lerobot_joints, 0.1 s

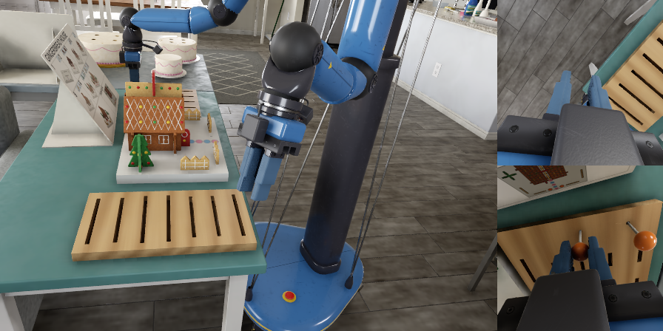R joints 31 25 60 0 -85 -21, 505 -472 82, 0 0 -100, -17 -99 0, 24. L joints 35 -1 117 0 -96 -18, 413 448 217, 28 19 -94, 31 -94 -10, 26. Torso joints 782. Base. Camera 625 903 549, -35 -79 -50, -93 35 9
{"right_j1.pos": 31.1, "right_j2.pos": 24.5, "right_j3.pos": 60.3, "right_j4.pos": 0.0, "right_j5.pos": -84.9, "right_j6.pos": -21.4, "right_grip.pos": 25, "left_j1.pos": 35.0, "left_j2.pos": -1.3, "left_j3.pos": 117.2, "left_j4.pos": 0.1, "left_j5.pos": -96.1, "left_j6.pos": -17.5, "left_grip.pos": 28, "t1.pos": 781.9, "forward.pos": 0.0, "left.pos": 0.0, "turn_left.pos": 0.0}

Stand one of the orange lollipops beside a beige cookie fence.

{"right_j1.pos": 31.1, "right_j2.pos": 24.4, "right_j3.pos": 61.1, "right_j4.pos": 0.0, "right_j5.pos": -85.5, "right_j6.pos": -21.4, "right_grip.pos": 21, "left_j1.pos": 35.0, "left_j2.pos": -1.4, "left_j3.pos": 117.2, "left_j4.pos": 0.1, "left_j5.pos": -96.0, "left_j6.pos": -17.5, "left_grip.pos": 28, "t1.pos": 781.9, "forward.pos": 0.0, "left.pos": 0.0, "turn_left.pos": 0.0}
